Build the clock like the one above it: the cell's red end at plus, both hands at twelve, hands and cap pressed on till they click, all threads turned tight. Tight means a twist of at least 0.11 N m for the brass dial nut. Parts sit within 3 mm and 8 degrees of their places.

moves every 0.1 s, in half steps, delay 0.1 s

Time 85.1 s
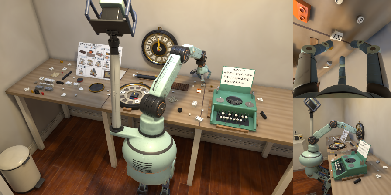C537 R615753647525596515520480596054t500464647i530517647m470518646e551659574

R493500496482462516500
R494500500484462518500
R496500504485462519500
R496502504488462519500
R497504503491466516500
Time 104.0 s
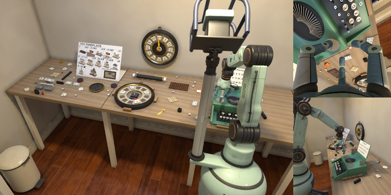C537 R629730553497600501401497489056t500464647i531518646m469518646e625617481

R620496461497548500500
R625496465497550500500
R626494472497552500500
R628494482499552499500
R627496489499550499500
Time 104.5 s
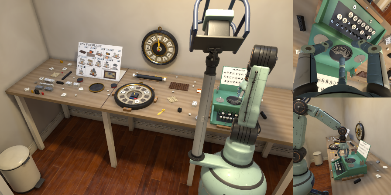C537 R658728545496600501405496531056t500464647i531518646m469518646e628617480

R627498501497552500500
R625500515497552500500
R614504542497550500500
R597508565497546500500
R581514589499538499500
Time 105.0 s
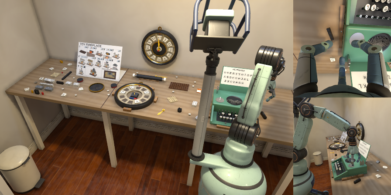C537 R690728550495600501429496571056t500464647i531518646m469518646e641623490

R565518604499532499500
R550528608500528500500
R543542607500524500500
R534562599501520499500
R528576591501518499500
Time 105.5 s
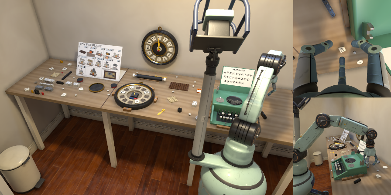C537 R706738580495600500453498588056t500464647i531518646m469518646e659648514

R523578578501514499500
R517570562503510500500
R510552539503506500500
R504532520
R500514508
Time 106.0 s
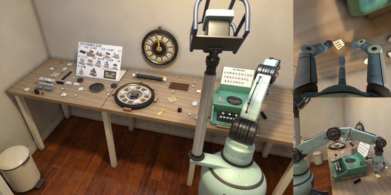C537 R710753594495600500461498592056t500464647i531518646m469518646e665668525

R500506503500500500500
hold
R500502500
hold
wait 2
R500508500t500502500i497499500m503498500
